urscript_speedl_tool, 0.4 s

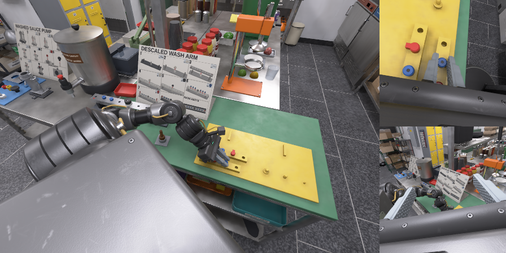R 203 50 108, -47 10 87, 86 -15 48, 110. L 141 587 331, 69 67 -27, -35 0 -93, 17. Base. Head 50 49. Camera 630, 0 75 66, 100 0 0

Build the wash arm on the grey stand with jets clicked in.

speedl(in_tool([0.000, 0.000, 0.000, 0.00, 0.00, 0.00]), a=5) # right
rq_move(0) # right
speedl(in_tool([0.003, -0.080, -0.134, -0.04, 0.00, 0.04]), a=5) # left
rq_move(254) # left
set_base([0.000, 0.000, 0.000])
set_head([0.00, 0.00])
